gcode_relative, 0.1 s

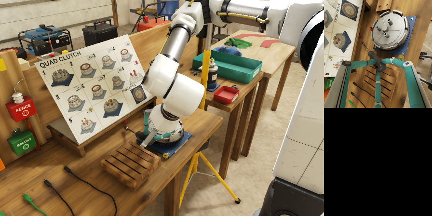R 437 -53 86, 54 -18 -82, -76 31 -57, 22, tips 0 -14 197, 15 10 198, -16 10 199. Base. Camera 59 414 591, 48 -69 -54, -82 -57 0

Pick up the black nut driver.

G91 G1 X5.2 Y-2.8 Z-2.1 A-0.2 B-0.4 C0.3 S29.2
